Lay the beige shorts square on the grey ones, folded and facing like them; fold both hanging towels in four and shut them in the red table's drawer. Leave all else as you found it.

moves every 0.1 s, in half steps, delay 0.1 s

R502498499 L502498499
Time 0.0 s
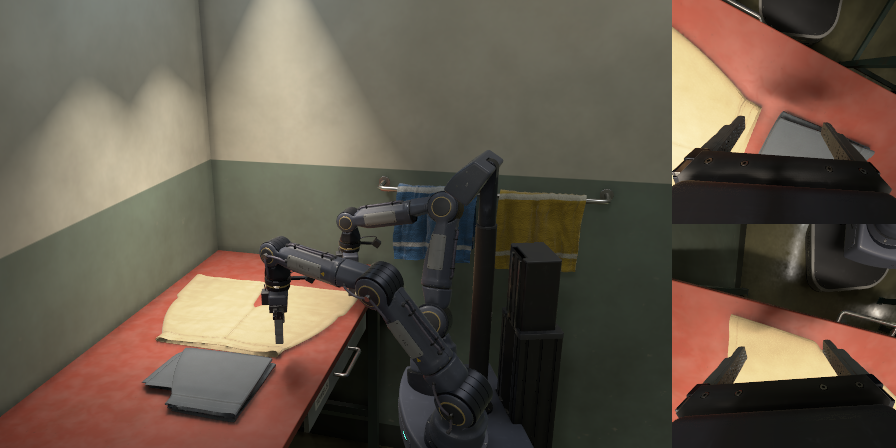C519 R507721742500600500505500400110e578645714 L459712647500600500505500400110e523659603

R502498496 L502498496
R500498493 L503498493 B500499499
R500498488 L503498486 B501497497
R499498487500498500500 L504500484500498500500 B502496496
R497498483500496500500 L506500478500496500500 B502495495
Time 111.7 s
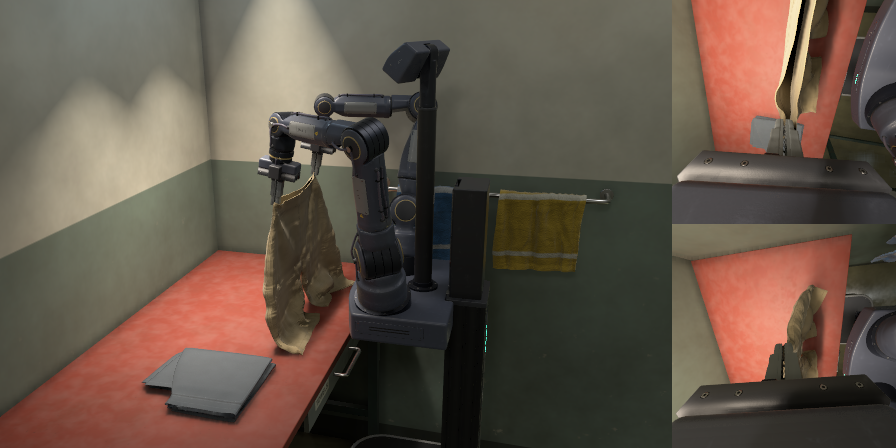C519 R482633783483598505594518473002e571582781 L457633697483598505595518473002e517580632

R554438484502500503500 L554438484499500503500
R550438486 L550436486500500504500
R547434486499500503500 L547436486
R546432487500500504500 L546432487500500504500
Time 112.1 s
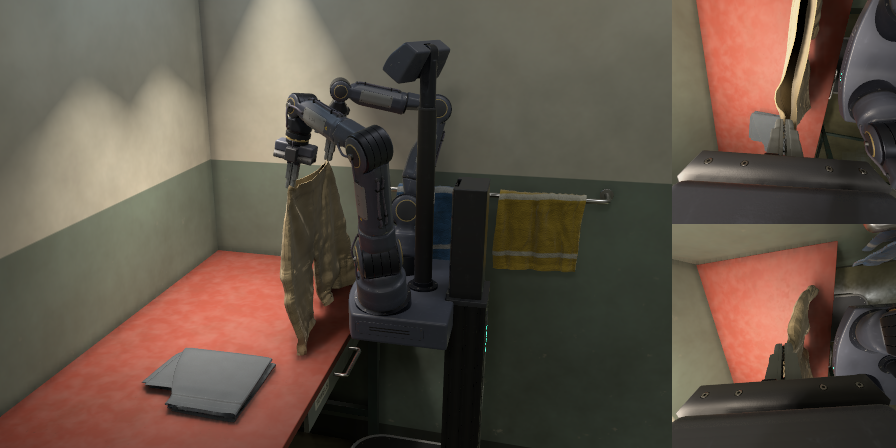C519 R493620780481598506594520473002e580584780 L468620694480598506594520473002e518583625

R541430487503500510500 L541430487502500508500
R533436489503500510500 L533436489503500510500
R524448493502500508500 L525450492502500508500
R514470496 L514470496501500506500
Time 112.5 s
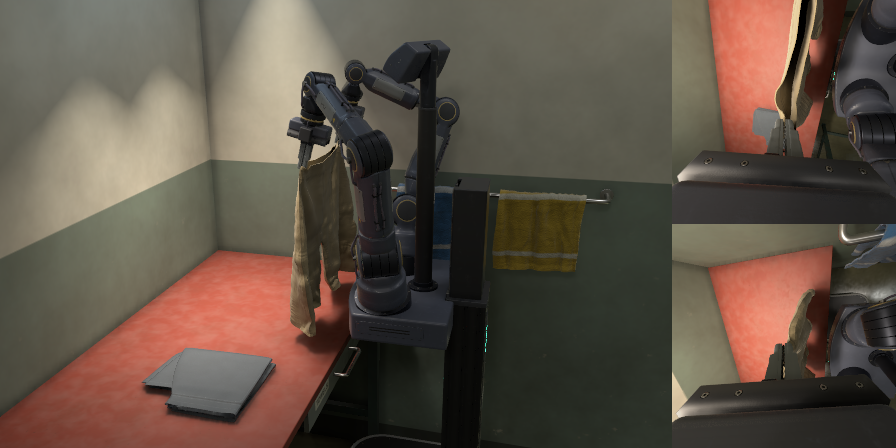C519 R501606777475597507593526473002e584586780 L476606691475597508593526474002e518584622

R506488499501500502500 L506486499499500503500
hold
hold
hold
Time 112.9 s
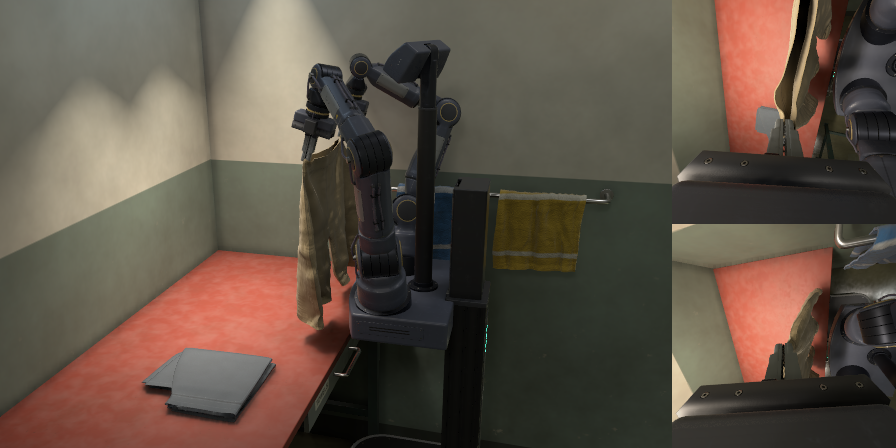C519 R502603777474596508592527473002e584586780 L477604691474596508592527473002e518584623

hold
hold
hold
hold
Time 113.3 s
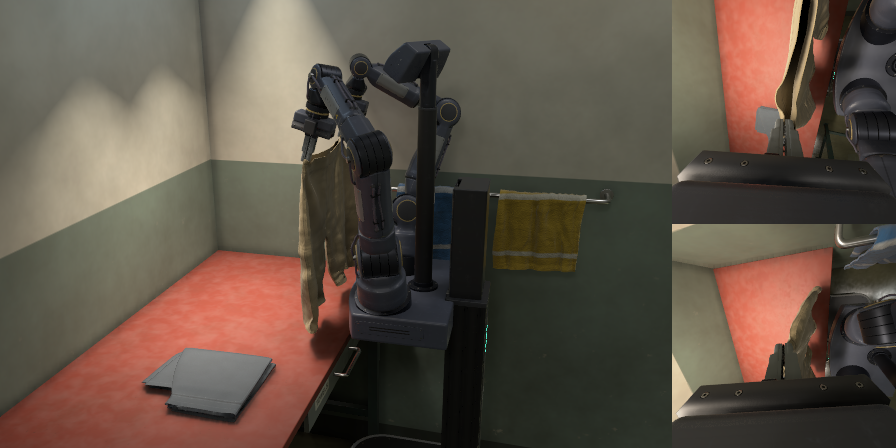C519 R502604777474596508592527473002e584586780 L477604691474596508592527473002e518584623

hold
hold
hold
hold
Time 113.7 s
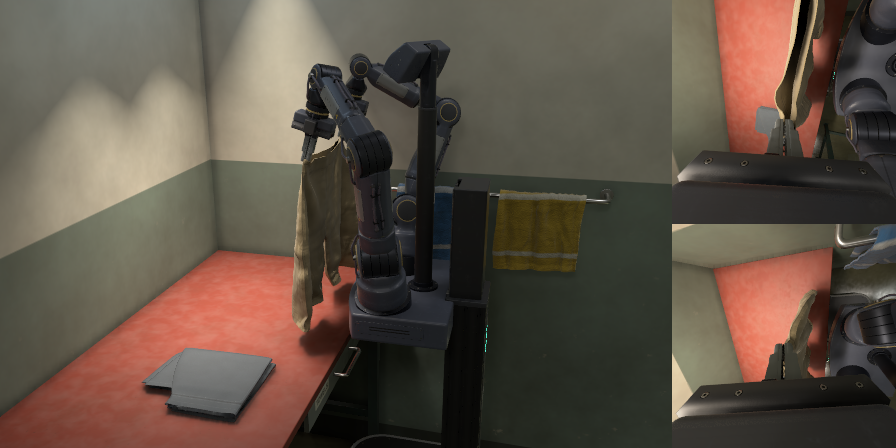C519 R502604777474596508592527473002e584586780 L477604691474596508592527473002e518584623

hold
hold
hold
hold
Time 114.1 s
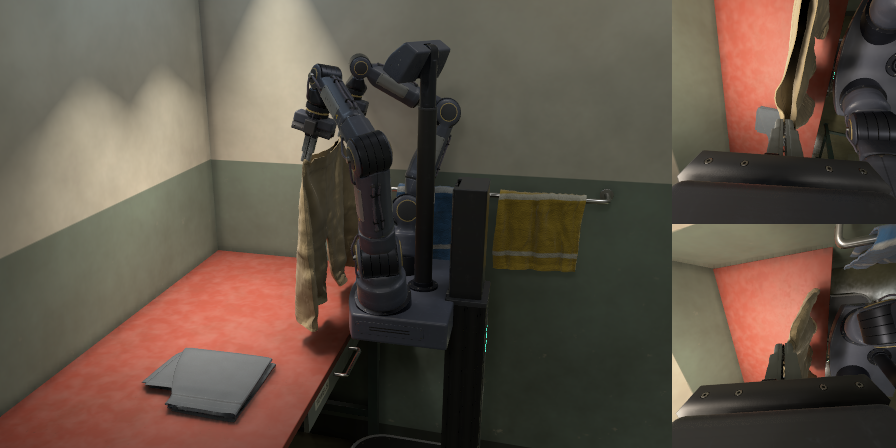C519 R502604777474596508592527473002e584586780 L477604691474596508592527473002e518584623

hold
hold
hold
hold
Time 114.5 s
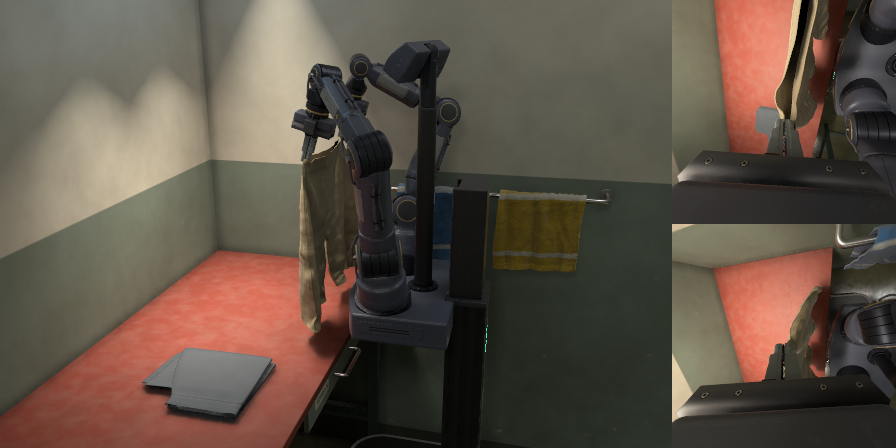C519 R502604777474596508592527473002e584586780 L477604691474596508592527473002e518584623

hold
hold
hold
hold
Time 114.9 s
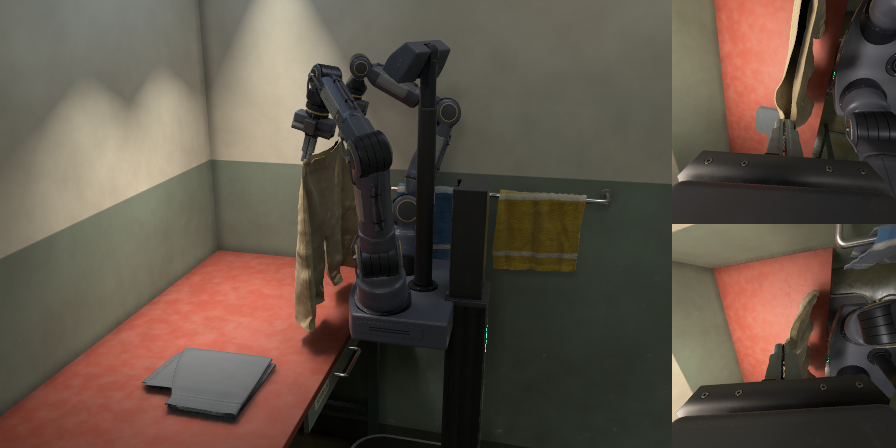C519 R502604777474596508592527473002e584586780 L477604691474596508592527473002e518584623

hold
hold
hold
hold
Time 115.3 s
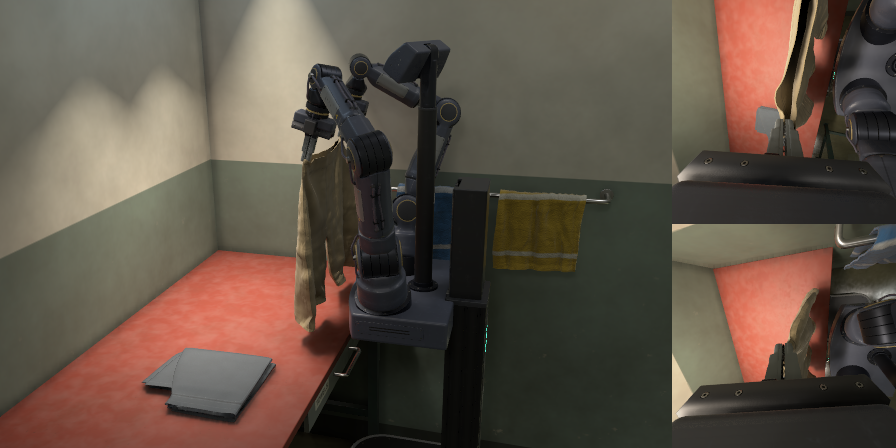C519 R502604777474596508592527473002e584586780 L477604691474596508592527473002e518584623

hold
hold
hold
hold
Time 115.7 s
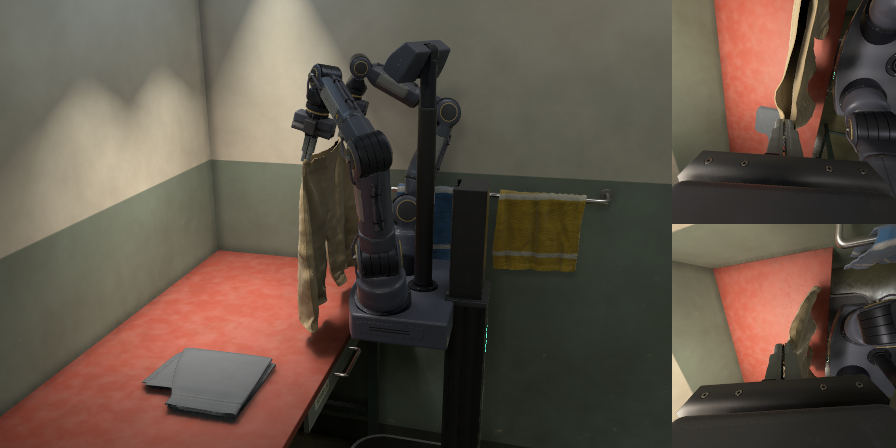C519 R502604777474596508592527473002e584586780 L477604691474596508592527473002e518584623

hold
hold
hold
hold
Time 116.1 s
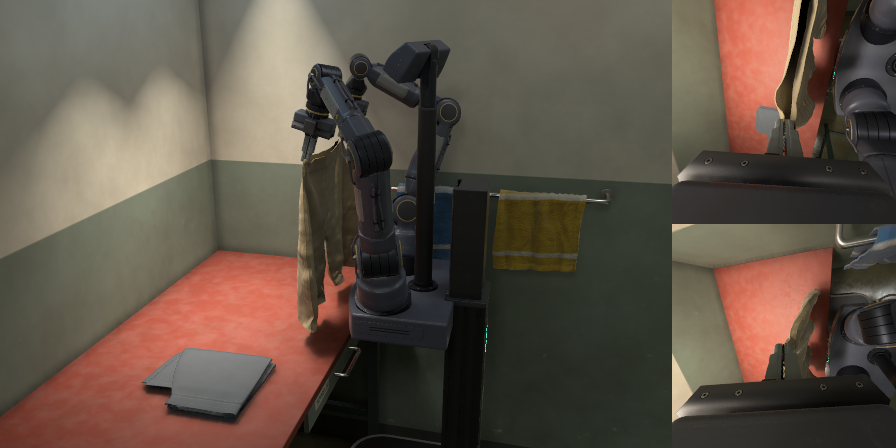C519 R502604777474596508592527473002e584586780 L477604691474596508592527473002e518584623

hold
hold
hold
hold
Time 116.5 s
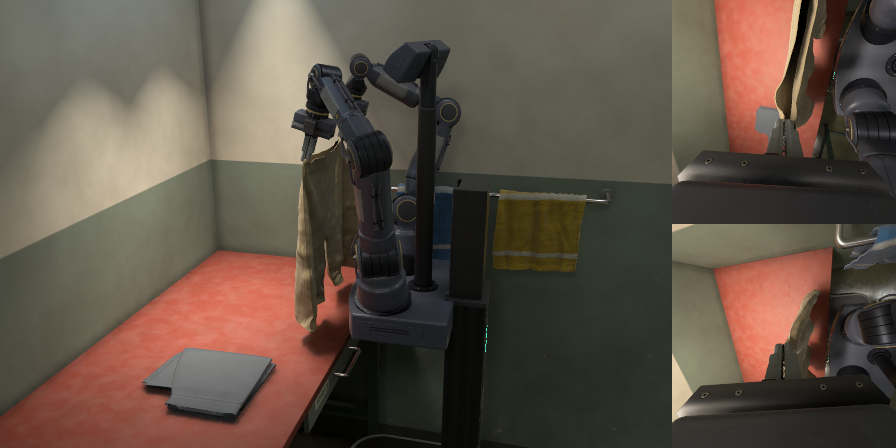C519 R502604777474596508592527473002e584586780 L477604691474596508592527473002e518584623

hold
hold
hold
hold
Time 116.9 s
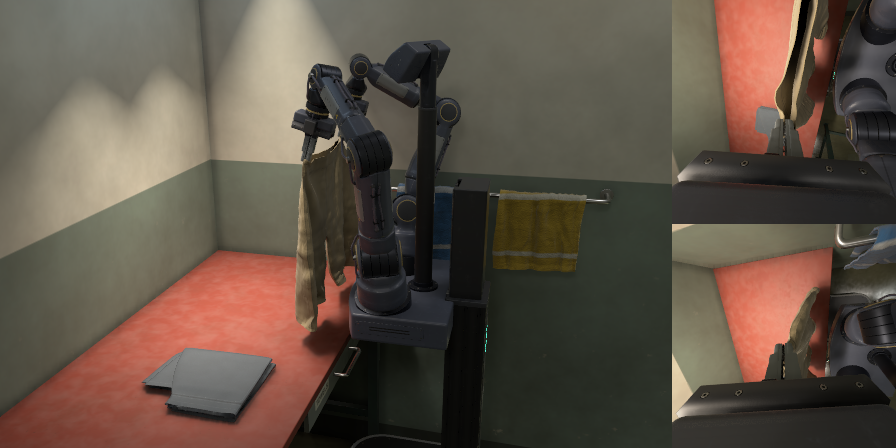C519 R502604777474596508592527473002e584586780 L477604691474596508592527473002e518584623

hold
hold
hold
hold
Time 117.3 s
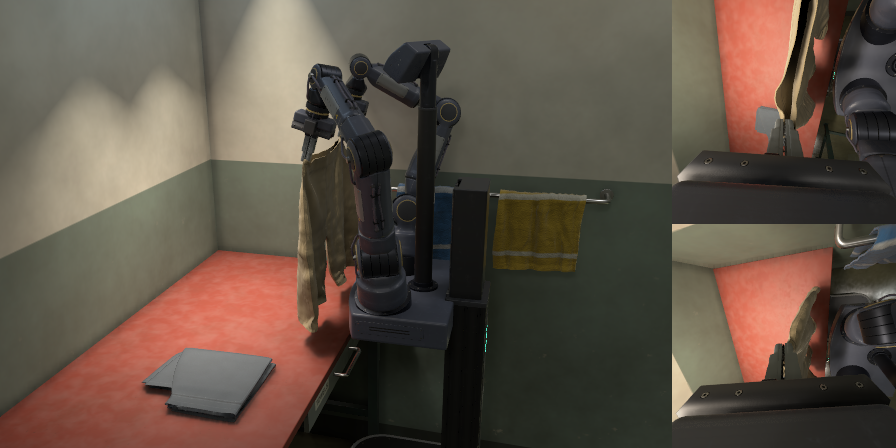C519 R502604777474596508592527473002e584586780 L477604691474596508592527473002e518584623

hold
hold
hold
hold
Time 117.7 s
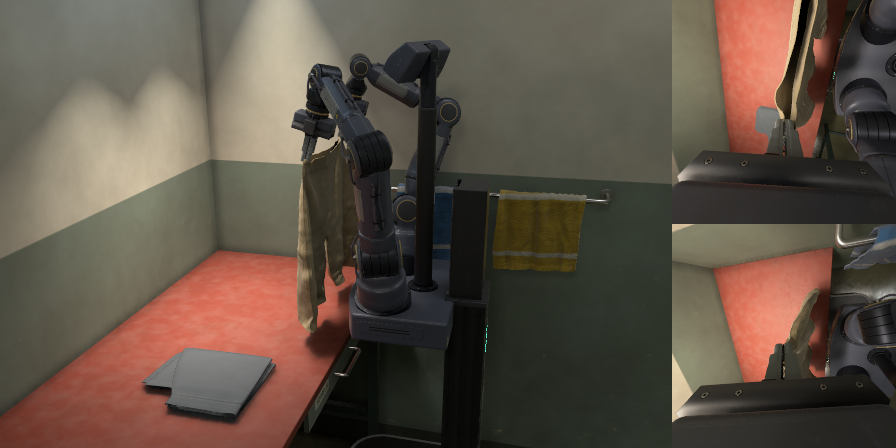C519 R502604777474596508592527473002e584586780 L477604691474596508592527473002e518584623

hold
hold
hold
hold
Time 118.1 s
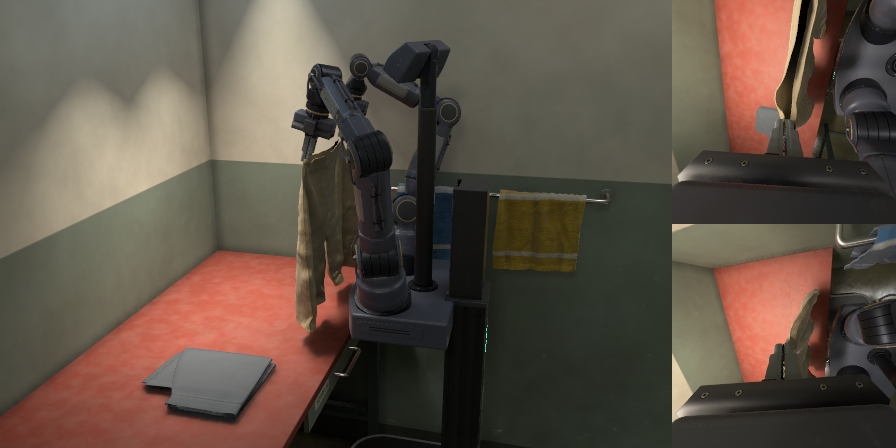C519 R502604777474596508592527473002e584586780 L477604691474596508592527473002e518584623

hold
hold
hold
hold
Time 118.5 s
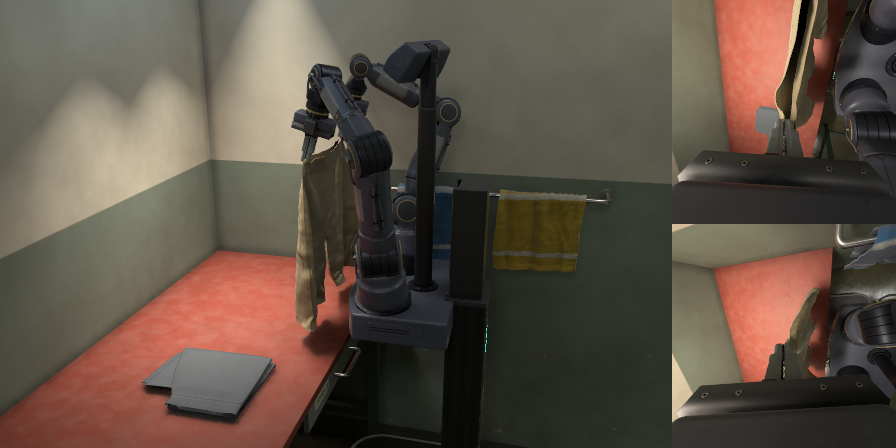C519 R502604777474596508592527473002e584586780 L477604691474596508592527473002e518584623

hold
hold
hold
hold
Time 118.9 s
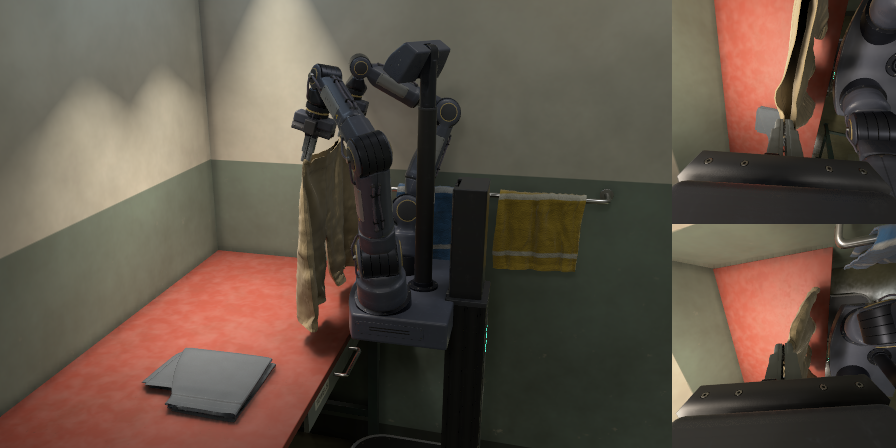C519 R502604777474596508592527473002e584586780 L477604691474596508592527473002e518584623

hold
R502512499 L502512499
R502526499499500498500 L502528499498500497500
R503544498499500494500 L502546499499500494500
